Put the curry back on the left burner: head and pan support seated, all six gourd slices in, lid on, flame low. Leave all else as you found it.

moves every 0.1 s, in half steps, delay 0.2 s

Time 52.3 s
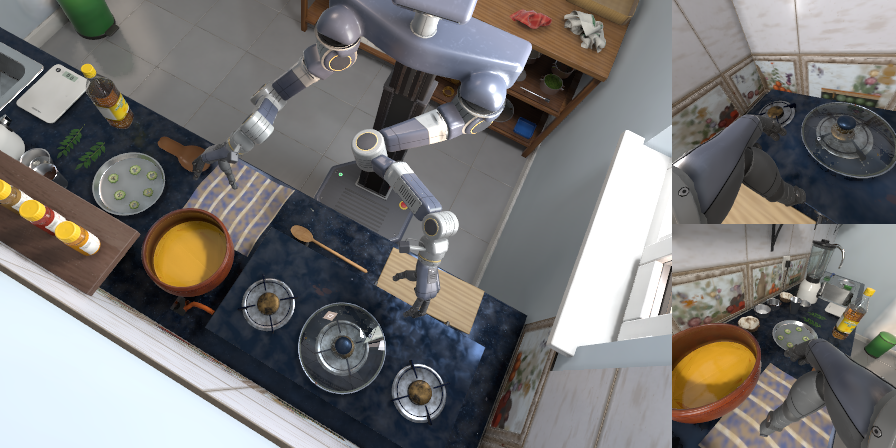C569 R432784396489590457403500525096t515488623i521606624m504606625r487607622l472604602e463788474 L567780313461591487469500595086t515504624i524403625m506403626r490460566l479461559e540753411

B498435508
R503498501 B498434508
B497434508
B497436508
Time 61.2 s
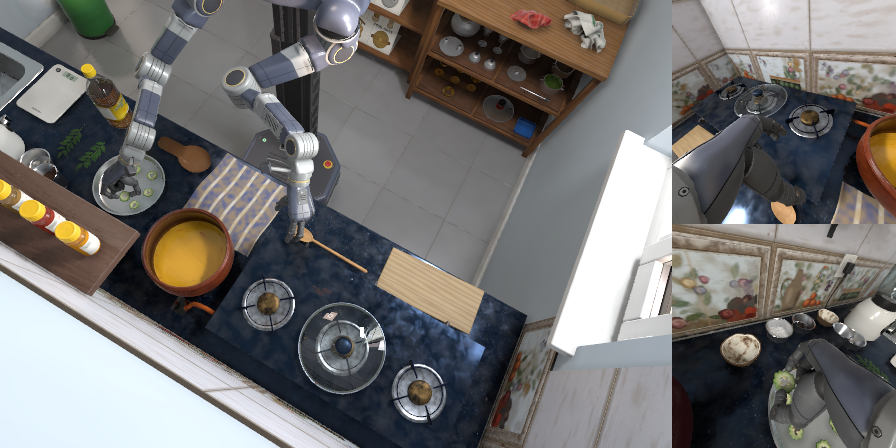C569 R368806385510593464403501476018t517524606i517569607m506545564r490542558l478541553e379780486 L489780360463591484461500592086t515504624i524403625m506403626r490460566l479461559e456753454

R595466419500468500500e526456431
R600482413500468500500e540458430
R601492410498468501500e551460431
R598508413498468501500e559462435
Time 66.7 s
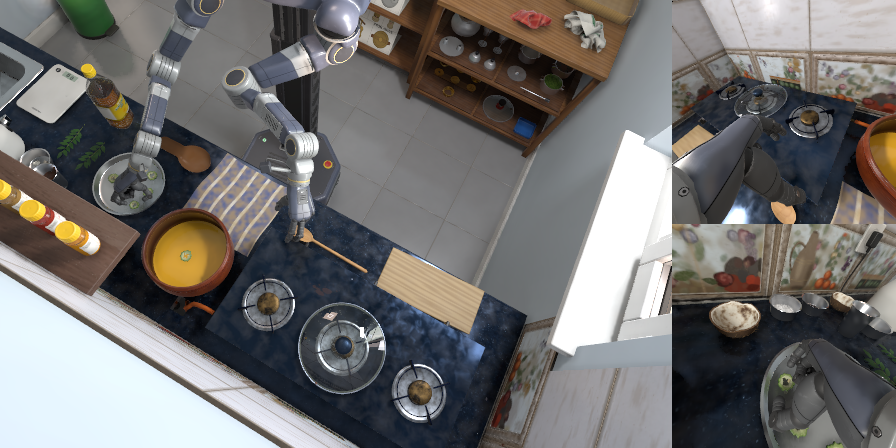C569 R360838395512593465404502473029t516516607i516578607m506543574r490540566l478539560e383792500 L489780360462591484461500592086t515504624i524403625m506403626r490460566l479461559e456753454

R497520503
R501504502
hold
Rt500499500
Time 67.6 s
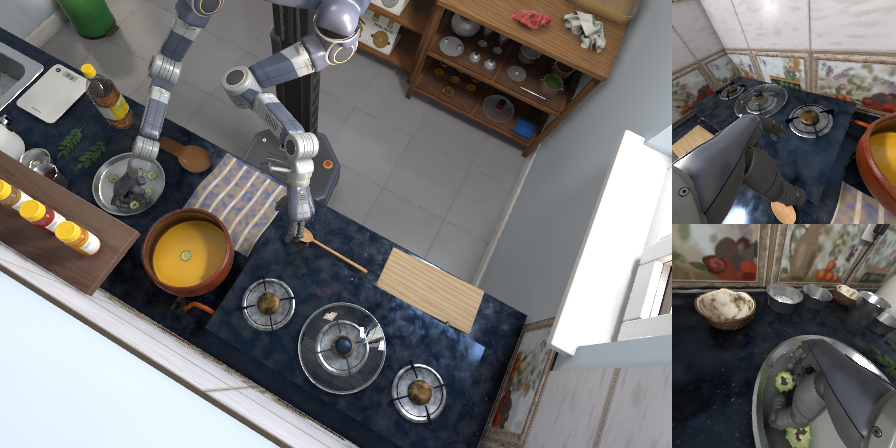C569 R358843395512593465404502473017t517524606i517570607m506543574r490540566l478539560e384792500 L489780360462591484461500592086t515504624i524403625m506403626r490460566l479461559e456753454

Rt499496499i500498499m500500499r500500498l501501498
Rt499498498i500498498m500500497r500500497l501500497
Rt500501499i501495499r500500497l501500497
Ri500497500m500500497r500500497l500500497
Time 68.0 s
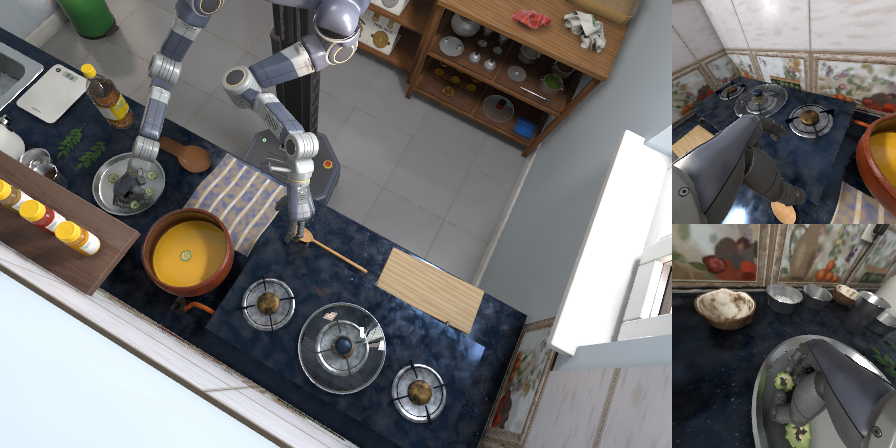C569 R359843395512593465404502473017t516523606i517567607m506543573r490540564l479539558e384792500 L489780360462591484461500592086t515504624i524403625m506403626r490460566l479461559e456753454

Rt500501500m500500497r500500497
Rm500500497r500501498l500501498
hold
Rt500502499i501497499
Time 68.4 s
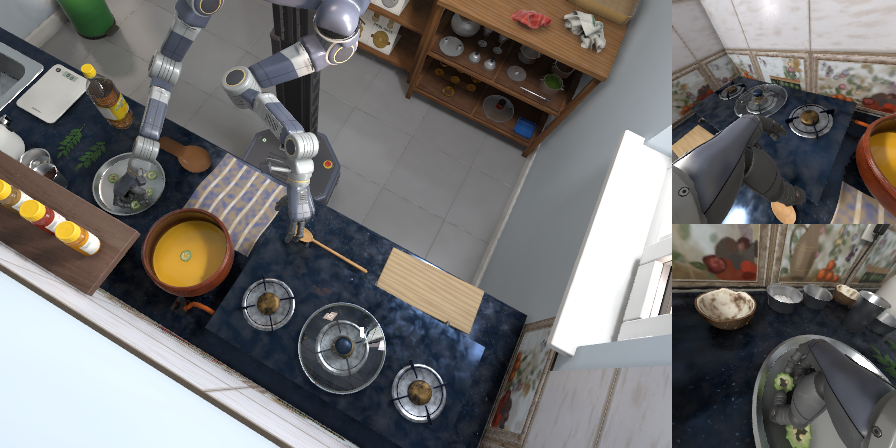C569 R359843395512593465404502473016t517523606i517566607m506543568r490541561l479540555e384792500 L489780360462591484461500592086t515504624i524403625m506403626r490460566l479461559e456753454

hold
R501496502
R503480501
R504458499
R511432494500496500500e480482492
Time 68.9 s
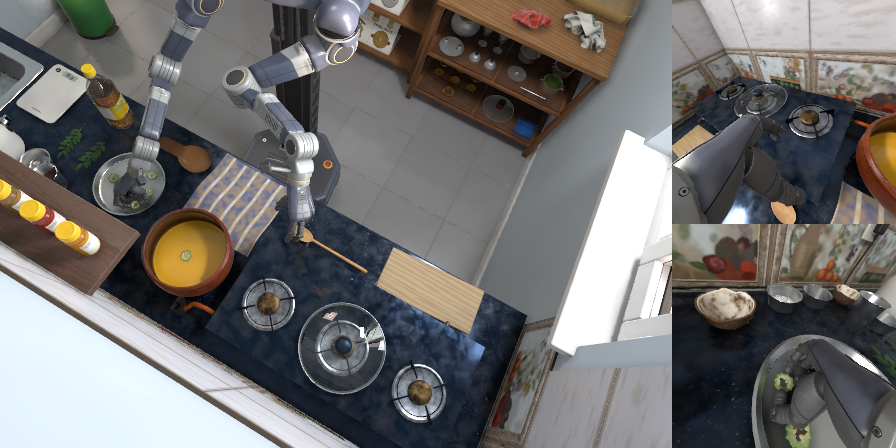C569 R359842395512593465404502473015t517524606i518566608m506543568r490541560l479540555e384792500 L489780360462591484461500592086t515504624i524403625m506403626r490460566l479461559e456753454

R520412485500492500500e475474483
R535398472500488500500t500501500i500497499e477468468
R548394461500484500500e479462454
R555394457500482500500r500501499e483454447
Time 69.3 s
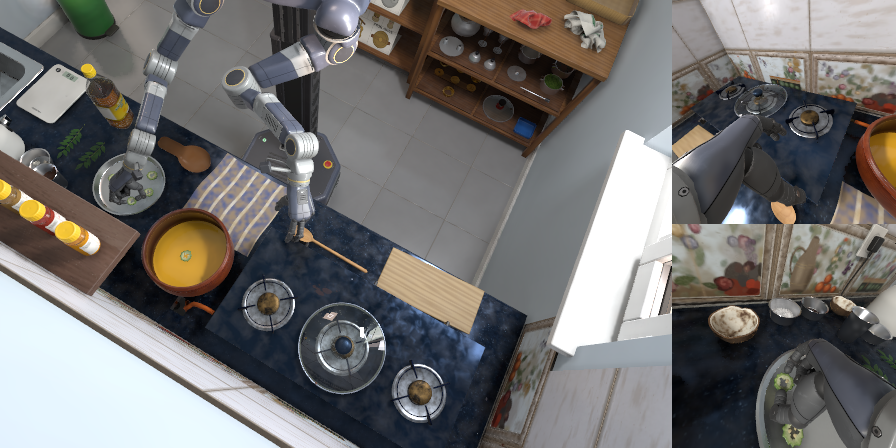C569 R361827393513593465405502469015t517524606i518566607m506543568r490541560l479540555e379788497 L489780360462591484461500592086t515504624i524403625m506403626r490460566l479461559e456753454

R560400451500480500500e489450440
R572416443500480500500e499450433
R584438435500480500500e514454428
R593464430498482501500r500500501e529462427
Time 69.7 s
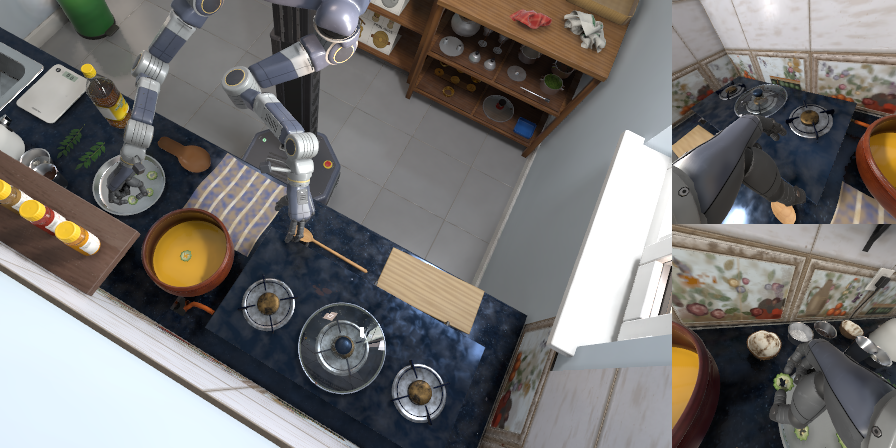C569 R374804382518593467410502456015t517524607i518565607m506543568r490542560l479540554e377777484 L489780360462591484461500592086t515504624i524403625m506403626r490460566l479461559e456753454

R598486426498482501500e540466430
R602496425498482501500e551466431
R600502425498482501500e560466432
R591524430498482501500e565474441
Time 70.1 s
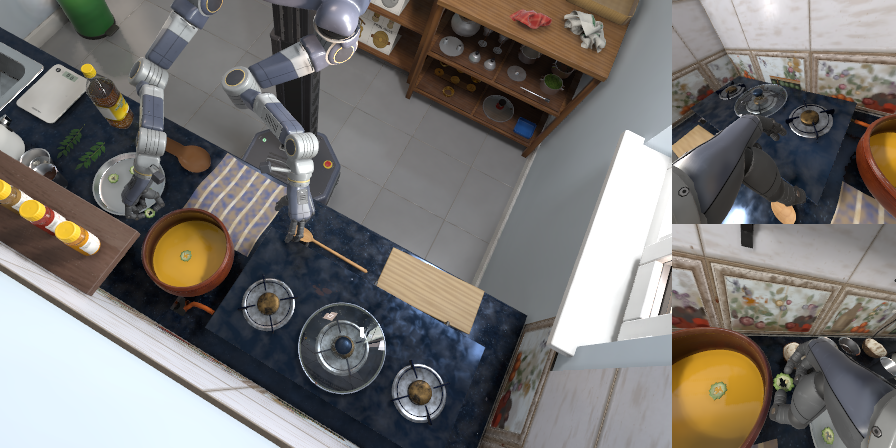C569 R397798364523593470418501442015t517524607i518565607m506543568r490542561l479540554e385769469 L489780360462591484461500592086t515504624i524403625m506403626r490460566l479461559e456753454

R580552441498484501500t499502499i500496499e567486455
R551580462r500500499e555504476
R523598486498498501500t500503499i501495499m500501499l500500499e539518491
R504592499i501495498m500501498r500501498l500501499
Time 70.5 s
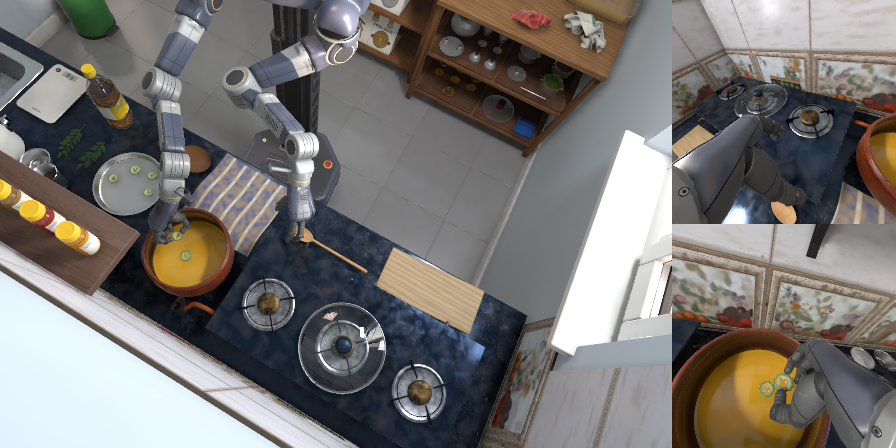C569 R415809351525593473425501434014t517525607i517565608m506543568r490541560l479540554e399766459 L489780360462591484461500592086t515504624i524403625m506403626r490460566l479461559e456753454

R499568503m500501498l500501498
R497536505m500500498r499501498
Rt499501498i501496498m500500499
Rm500500501r500499501l501500501
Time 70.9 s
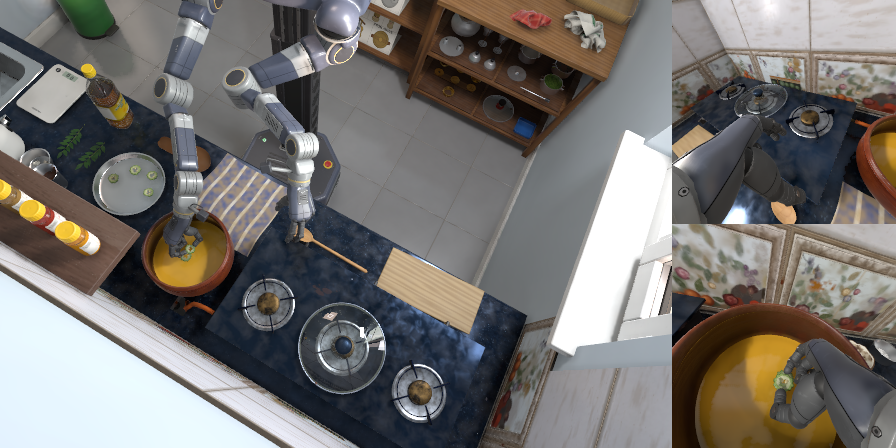C569 R415824351525593472425501433014t517526607i518565608m506545565r490542558l478541553e403770460 L489780360462591484461500592086t515504624i524403625m506403626r490460566l479461559e456753454

Ri500497499l501499502
Rt499501499m500499502r500499502
hold
R499500504
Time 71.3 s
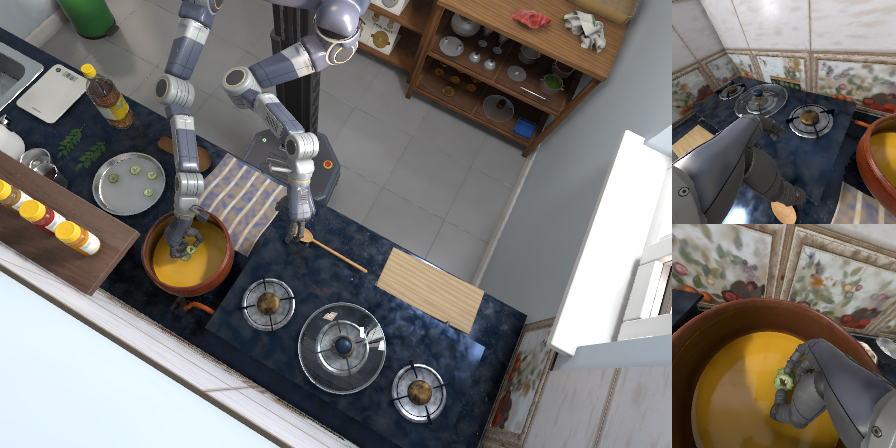C569 R415824351525593472425500434014t517525606i517565608m506544567r490541560l479540554e403770460 L489780360462591484461500592086t515504624i524403625m506403626r490460566l479461559e456753454

hold
hold
hold
R501496504i500498499
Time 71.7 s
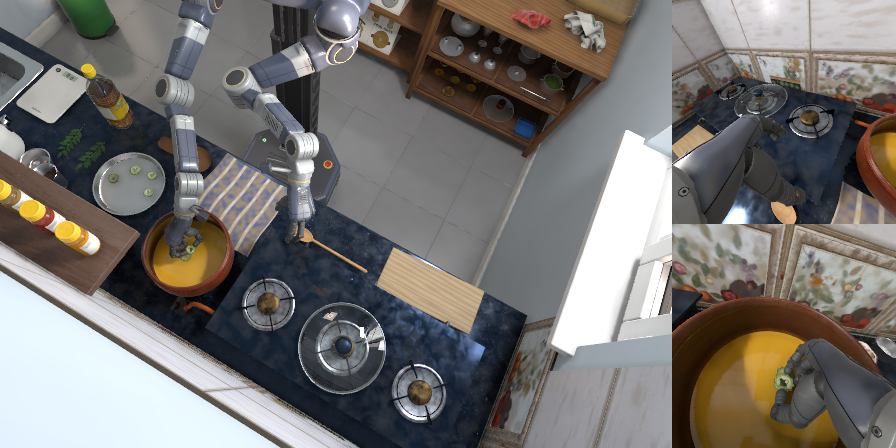C569 R415824351525593472425500434014t516525606i517565608m506543567r490541560l479540554e403770460 L489780360462591484461500592086t515504624i524403625m506403626r490460566l479461559e456753454

Rt500501500i500499500
R501496504t500498500i500502500
R501490502t500496500i500503500
R501466502500498500500t499495500i499505500
R499440504500496500500t499491502i499511500m500500503r500500502l500500502
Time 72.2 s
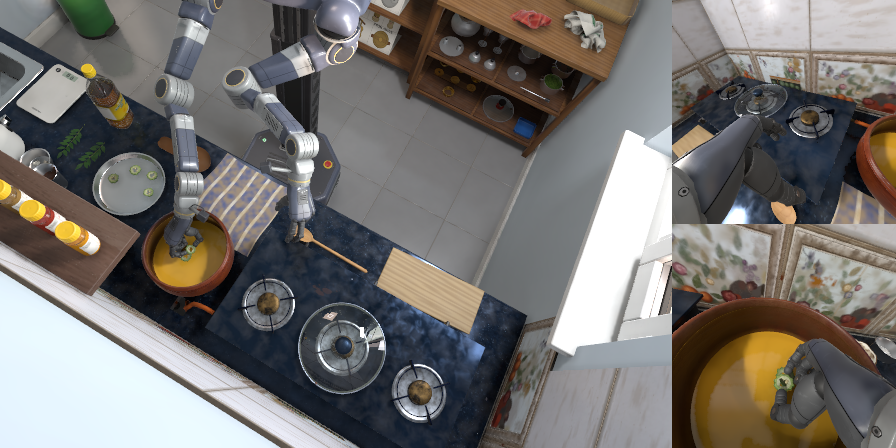C569 R415823351525593472425500434017t516523606i517567608m506543567r490541560l479540554e402770460 L489780360462591484461500592086t515504624i524403625m506403626r490460566l479461559e456753454

R494412513500494500500t499494501m500500505l500500503
R483396525500490500500t500497500m500500505r500500502
R462412552502488499500m500500504r500500502l500500502e435496532
R442444580502490499500r500500502l500500502e422516557
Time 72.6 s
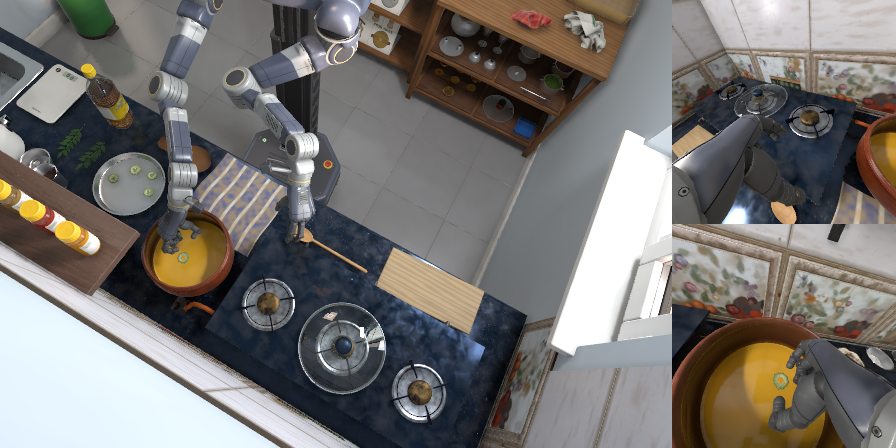C569 R412803355527593473429500429029t516516607i516577608m506543572r490541562l478540557e396768462 L489780360462591484461500592086t515504624i524403625m506403626r490460566l479461559e456753454

R428476597502490499500r500500502e427536579
R425494604502490499500r500500502e439544589
R425504604502490499500l501499501e451544594
R428512601502490499500r500499501e462542596
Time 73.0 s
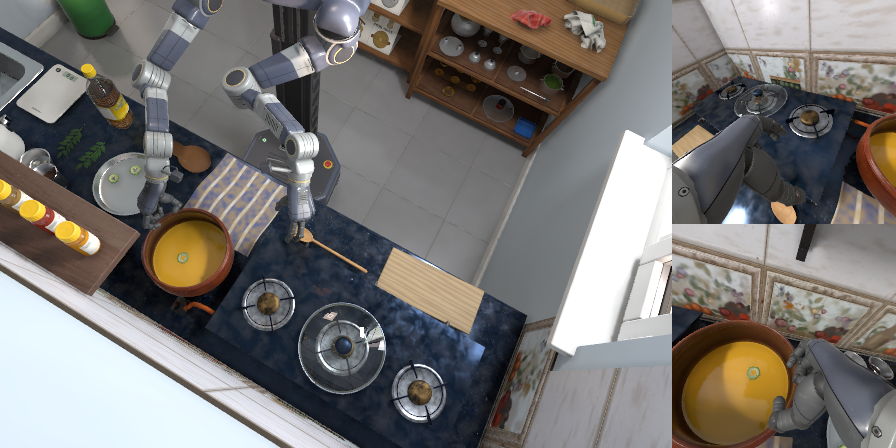C569 R399798373528593476434501425029t516516607i516578608m506543574r490541565l478540559e380774478 L489780360462591484461500592086t515504624i524403625m506403626r490460566l479461559e456753454

R433532599501490497500e478544600
R438552594501490497500e494548599
R443572584502492499500e511548591
R450588573502492499500e523546583
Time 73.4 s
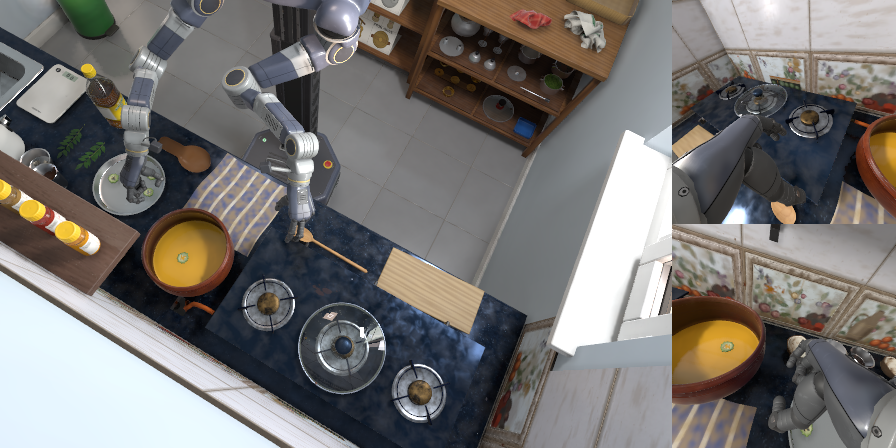C569 R383804394531593478439502421029t516516607i516578608m506543574r490540566l479539560e375785500 L489780360462591484461500592086t515504624i524403625m506403626r490460566l479461559e456753454

R460596564502492499500e532542572
R465598555500494500500e536536558
R478588537e531526538
R490570520
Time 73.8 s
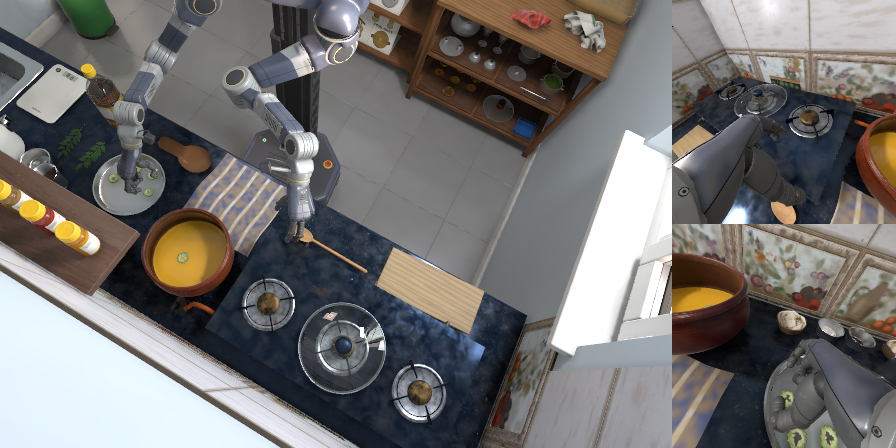C569 R373825408532592480444502417029t516516607i516578608m506543574r490540566l479539560e381794516 L489780360462591484461500592086t515504624i524403625m506403626r490460566l479461559e456753454

R499540509
hold
hold
hold
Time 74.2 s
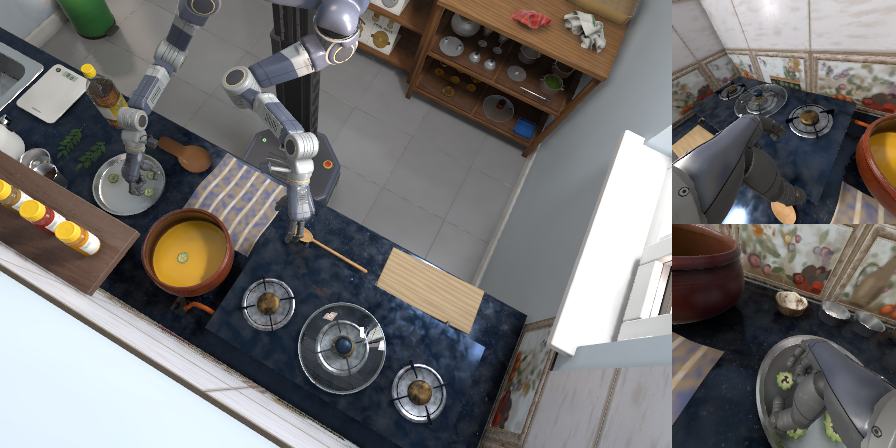C569 R372835410532593480444502417029t516516607i516578608m506543574r490540566l479539560e385797519 L489780360462591484461500592086t515504624i524403625m506403626r490460566l479461559e456753454

hold
hold
R502498499
R504498499
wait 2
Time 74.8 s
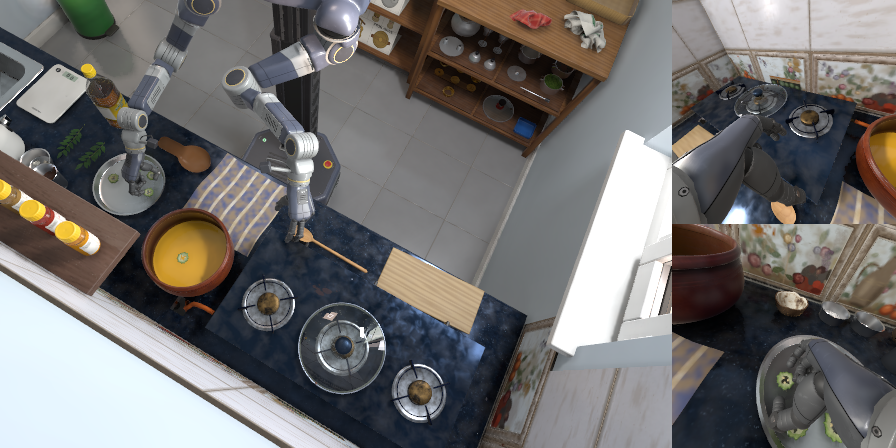C569 R372835410532593480444502417029t516516607i516578608m506543574r490540566l479539560e385797519 L489780360462591484461500592086t515504624i524403625m506403626r490460566l479461559e456753454

hold
R492514496
R484530490
R486536490
R492532494
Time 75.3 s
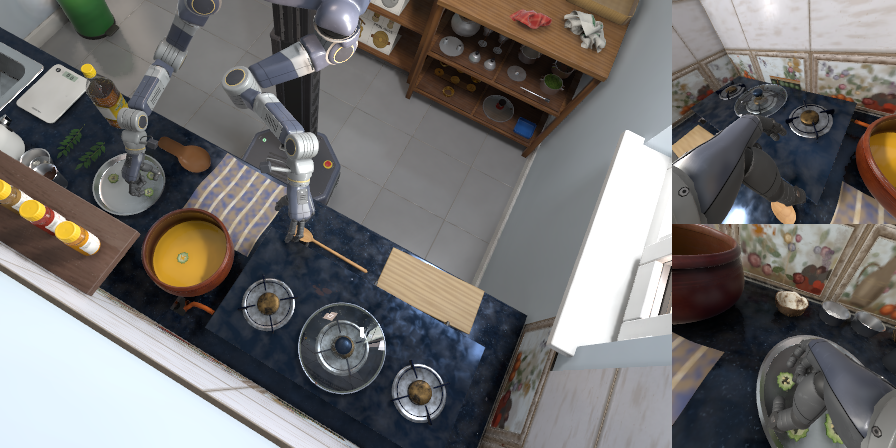C569 R370838409532593481444502417029t516516607i516578608m506543574r490540566l479539560e384796518 L489780360462591484461500592086t515504624i524403625m506403626r490460566l479461559e456753454

R497518499
hold
Ri499501500
R503502501
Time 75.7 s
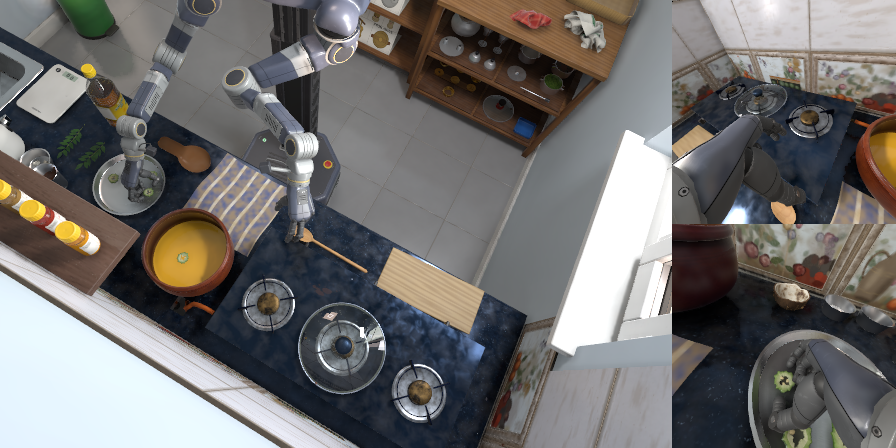C569 R369842408532593480444502417029t516516607i517577608m506543574r490540566l479539560e384796517 L489780360462591484461500592086t515504624i524403625m506403626r490460566l479461559e456753454

Rt501503499i500496500
Rt501512500i501488501
Rt501512500
Rt501509500i500495500
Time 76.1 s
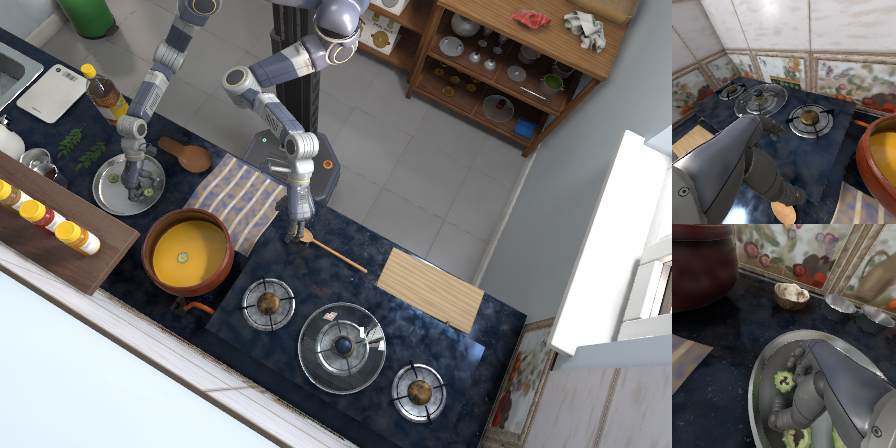C569 R369843408532593480444502417023t516520606i517573607m506543574r490540566l479539560e384796516 L489780360462591484461500592086t515504624i524403625m506403626r490460566l479461559e456753454

Rt500499499i500499499
Rt500497498i501497498m500500498r500500498l500500498
Rt499497499i501496499m500500497r500500497
Rt500501499i501495499m500500497r500500497l501500497
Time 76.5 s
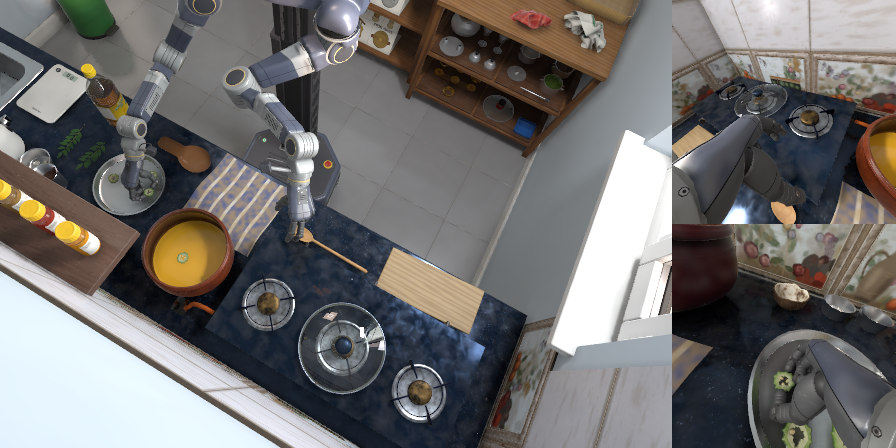C569 R369843408532593480444502417018t517523606i517568607m506543574r490540565l479539559e384796517 L489780360462591484461500592086t515504624i524403625m506403626r490460566l479461559e456753454

Rt500503500i500497500m500500497r500500497
Ri500497500m500500497r500500497l501501497
Ri500496499m500500497r500500497
Rt500502499m500500497r500500497l500500498
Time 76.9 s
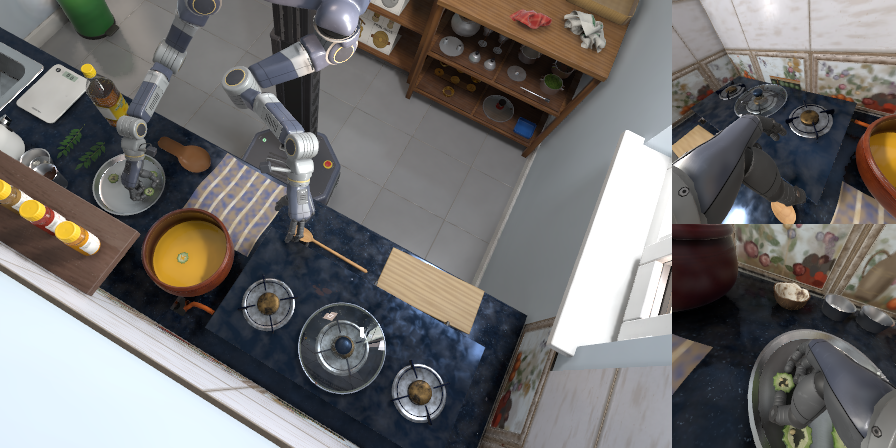C569 R369843408532593480444502417017t517524607i517567608m506543569r490540561l479540555e385796517 L489780360462591484461500592086t515504624i524403625m506403626r490460566l479461559e456753454

Rm500500497r500501498l500501498
hold
R503496501t499502499m500501498r500501499l500501499
R503478501
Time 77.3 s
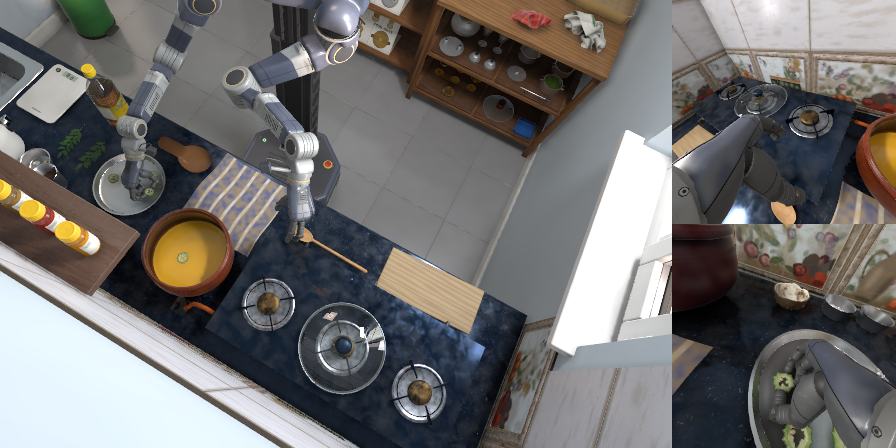C569 R369843408532593480444502417016t517524606i517567607m506543566r490541558l479541553e385796517 L489780360462591484461500592086t515504624i524403625m506403626r490460566l479461559e456753454

R504454499i500495499r499501499
R511424488i501497500m500500501r500501500e473482488
R521400474500502500500t500501499m500500502r500500501l500500501e464472472
R536390457500504500500r500500502e463464451
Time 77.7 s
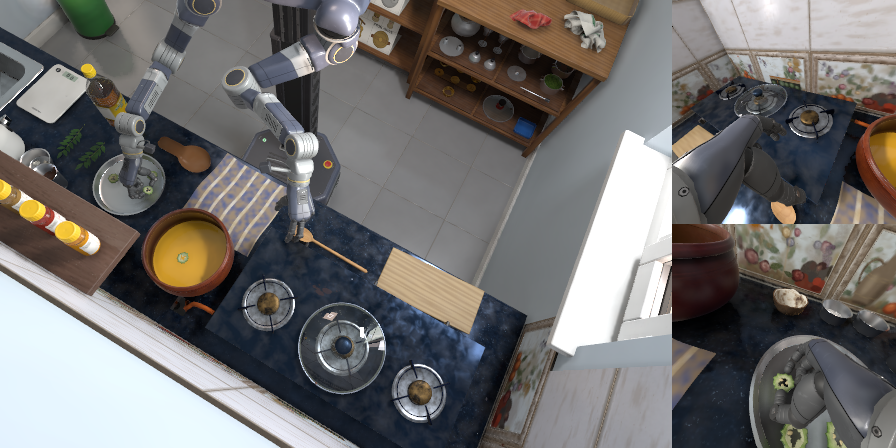C569 R370831406532593480443502418015t517525606i518566608m506544565r490542558l479541553e382795516 L489780360462591484461500592086t515504624i524403625m506403626r490460566l479461559e456753454

R547388443500504500500i500497499m500500502l500499502e466456433
R554392434501504502500e470450419
R559400428499506503500e479446410
R567424415498506501500e497446400
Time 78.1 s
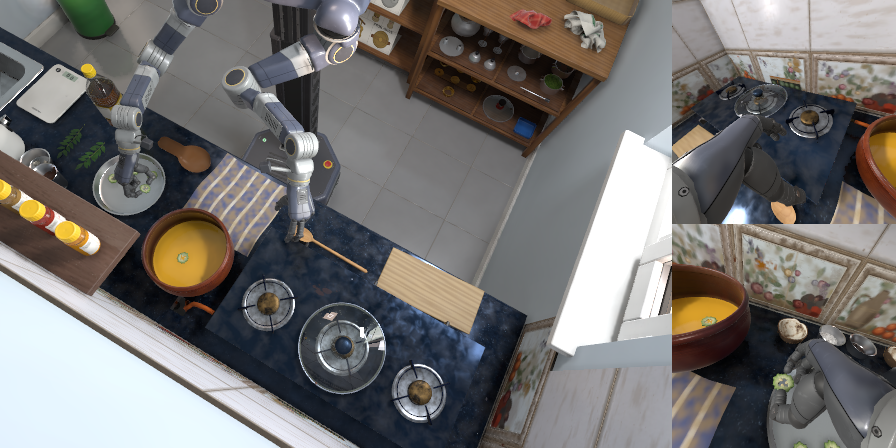C569 R380807393531593479441502420015t517525606i517566608m506544567r490542560l478540555e375786502 L489780360463591484461500592086t515504624i524403625m506403626r490460566l479461559e456753454

R576450404498506501500e516446394
R582476398e535450394
R584494395498504501500e551454399
R580516398498506501500e566462407
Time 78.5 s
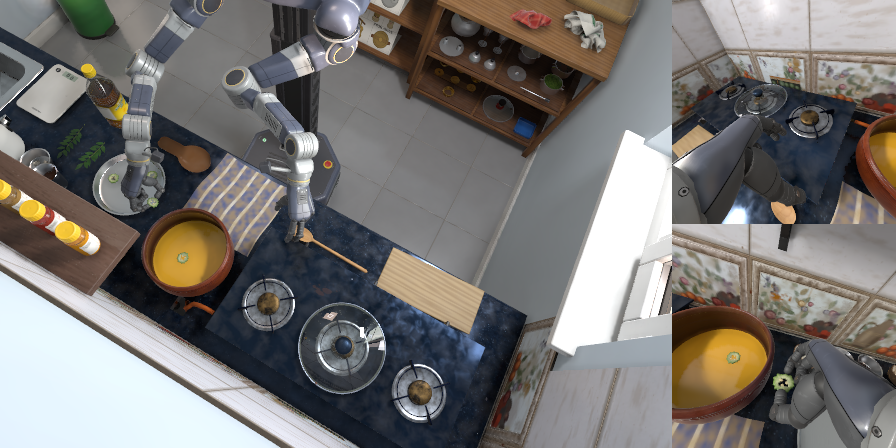C569 R394798374530593478438501422015t517525606i517566608m506544567r490542560l478540555e377774480 L489780360463591483461500592086t515504624i524403625m506403626r490460566l479461559e456753454

R573540409498506501500t500502499i501495498e575470421
R552578439498504501500t500503499m500500499r500500499l501501499e566494451
R526604469i501494498m500500498e548514480
R506602492r500500498l500501498
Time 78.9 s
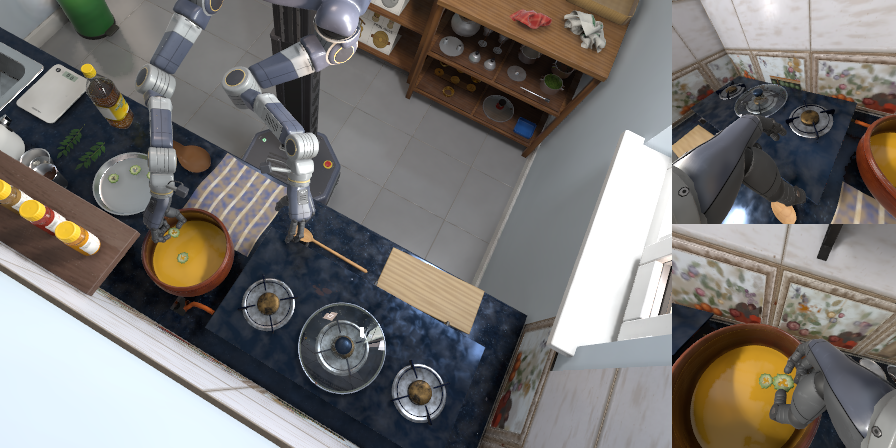C569 R411810354529593477435501424015t517525607i518566608m506544567r490542559l479540554e392768464 L489780360462591484461500592086t515504624i524403625m506403626r490460566l479461559e456753454

R497576503m500500498
R496544508r500501499
Rt499501499i500496498
Rt499500499m500500502r500500501l501500501
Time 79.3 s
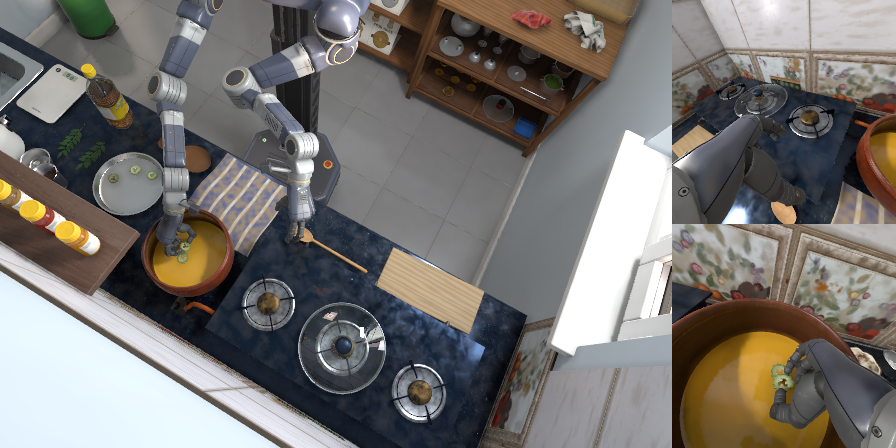C569 R411824353529593476435501424014t518525607i518565608m506544565r490542558l478541553e397772464 L489780360462591484461500592086t515504624i524403625m506403626r490460566l479461559e456753454

Rr500499502
Rm500500502l501499502
Rt500502499
R499500503
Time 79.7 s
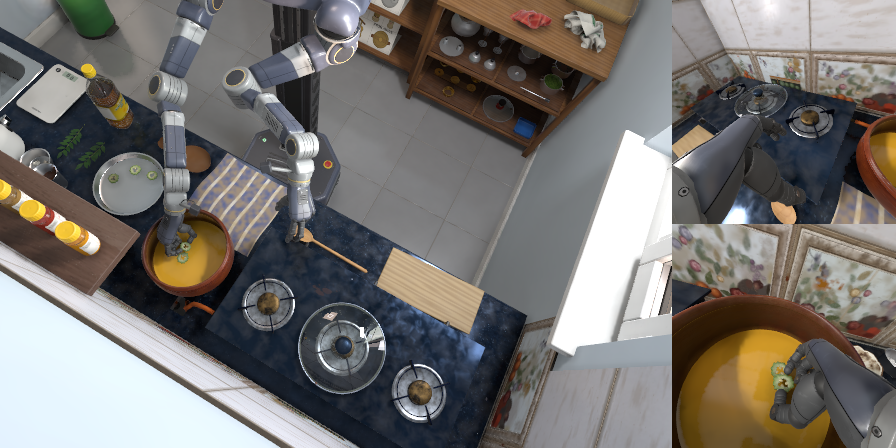C569 R411824353529593476435501424015t517524607i517565608m506544567r490542559l479541554e397772464 L489780360462591484461500592086t515504624i524403625m506403626r490460566l479461559e456753454

R499500504
hold
hold
hold
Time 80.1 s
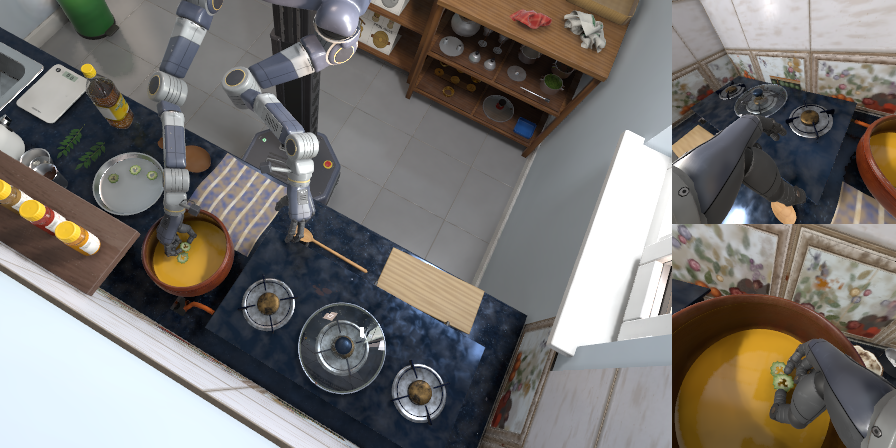C569 R410824354529593476435501424015t517525607i517565608m506544567r490541560l479540555e397772464 L489780360462591484461500592086t515504624i524403625m506403626r490460566l479461559e456753454

Rt499501499i500498499
R501496502t500499500i500499500
R501494502t500498500i500502500
R501490502t500497500i500503500
R501468504t499495500i499508500m500500501r500500501l500500501
R499440504t499492501i499511500m500499504r500499503l500500502
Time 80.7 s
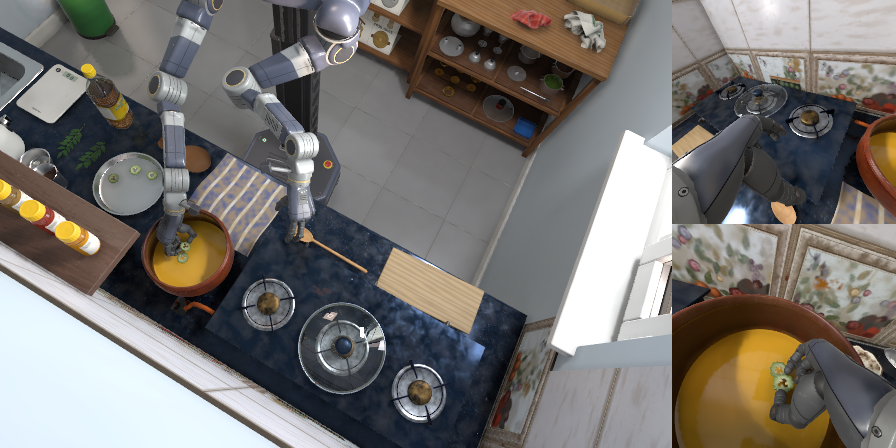C569 R410823353529593476435501424017t517523607i517567608m506544567r490541560l479540555e397772464 L489780360462591484461500592086t515504624i524403625m506403626r490460566l479461559e456753454

R494412513t499494500m500499505r500499504l500499503
R487396525502502499500m500500505r500499503e465474503
R467412553505510503500r500500502l500499502e454484519
R446442581508520504500m500500502r500500502l500500502e450502535
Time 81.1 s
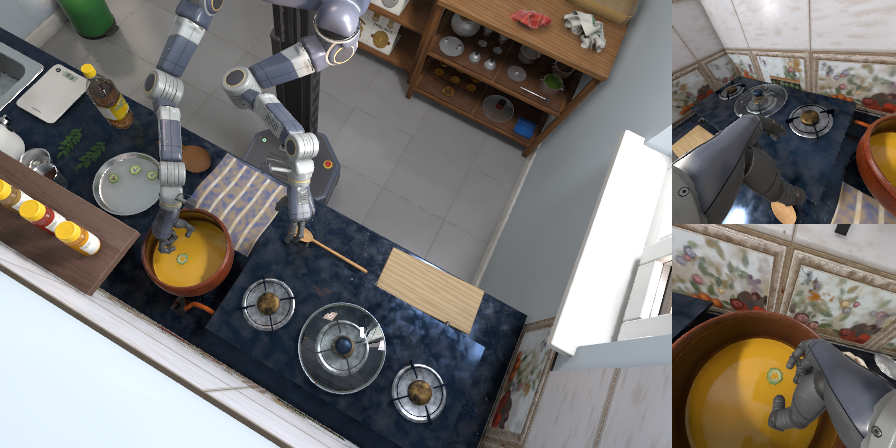C569 R409806356529593476434501424029t516516607i516577608m506543572r490540564l479539557e391769465 L489780360462591484461500592086t515504624i524403625m506403626r490460566l479461559e456753454

R435474597509526503500e453520551
R431494604510526505500e458528558
R431506604510526505500e463530562
R432514602512526505500e470530562
